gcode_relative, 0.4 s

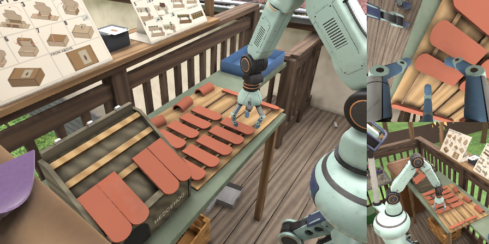R 335 -209 72, 1 1 -100, 95 -31 1, 78, tips 0 -47 147, 41 23 146, -41 23 147. Base. Camera 166 743 728, 36 -74 -57, -91 -40 -4

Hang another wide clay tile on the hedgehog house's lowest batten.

G91 G1 X-0.7 Y-6.7 Z-2.6 A0.0 B0.2 C0.0 S77.2
